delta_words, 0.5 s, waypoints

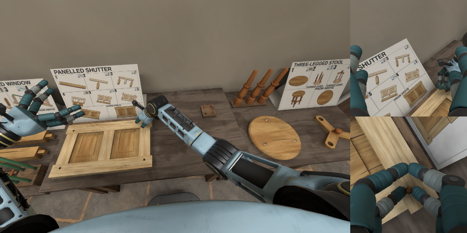R -177 607 390, -49 84 22, 41 0 91, 0, tips 19 -7 130, 19 6 130, -19 11 131, -19 -11 131. L -352 316 279, 52 7 85, 82 25 -52, 112, tips 19 66 131, 19 -66 131, -19 -66 131, -19 66 131. Base. Camera 677, 0 83 56, 100 0 0

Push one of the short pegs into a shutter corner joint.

R down 13t500501499i500497499m500494498r500505498 L tipaway 0 B500500500
